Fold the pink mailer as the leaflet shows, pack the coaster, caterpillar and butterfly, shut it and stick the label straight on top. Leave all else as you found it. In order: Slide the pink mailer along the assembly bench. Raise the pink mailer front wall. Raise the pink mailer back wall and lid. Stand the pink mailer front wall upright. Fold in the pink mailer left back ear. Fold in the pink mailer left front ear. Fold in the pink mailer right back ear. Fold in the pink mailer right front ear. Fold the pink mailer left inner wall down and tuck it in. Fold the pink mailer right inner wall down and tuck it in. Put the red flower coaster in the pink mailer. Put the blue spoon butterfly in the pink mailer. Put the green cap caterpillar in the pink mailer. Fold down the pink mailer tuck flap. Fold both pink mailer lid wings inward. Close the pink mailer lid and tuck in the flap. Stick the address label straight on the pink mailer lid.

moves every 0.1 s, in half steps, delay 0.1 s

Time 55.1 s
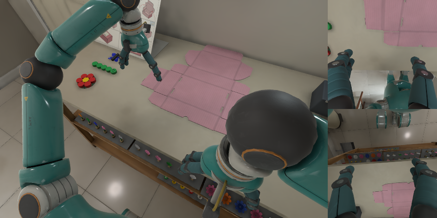C553 R520592273500600500414500551126t500425646i512574647m488574647e579571242 L474598367500600499586500449126t500575645i512426647m488426647e414574339

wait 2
R500502500 L500502500
Re502496496 Le497494499
Re504490495 Le494490499
Re504488495 L500500500e493488500
Re505488492 Le493486500
Re505486492 Le492484498
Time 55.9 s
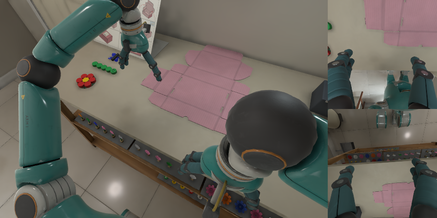C553 R520592273501600501414500551126t500425646i512574647m488574647e580569241 L474598367500600499586500449126t500575645i512426647m488426647e413571339

Re505484492 Le492482498
R500502500e505482490 Le492478498
Re507480489 Le491476496
Re507478489 Le489474497
Re505476490 L500502500e490472499
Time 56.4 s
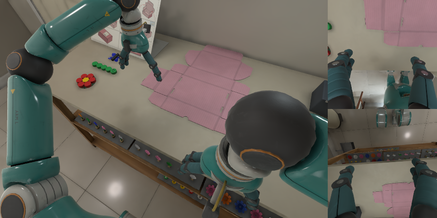C553 R521593273501600500414500551126t500425646i512574647m488574647e581565239 L474598367500600499586500449126t500575645i512426647m488426647e411566339

Re504474488 Le492472498
Re504476488 Le492472498
Re505476490 Le493472497
Re504476491 Le494472499
R499500498e505476492 Le494474499
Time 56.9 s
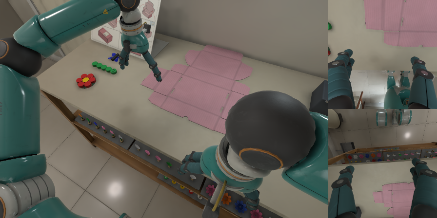C553 R521593273500600501414500551126t500425646i512574647m488574647e582556235 L474598367500600499586500449126t500575645i512426647m488426647e408557338

Re505476492 Le494472499
Re505474492 Le494472499
Re503472493 Le496472498
Re503474493 Le496472498
Re503476493 Le497474499
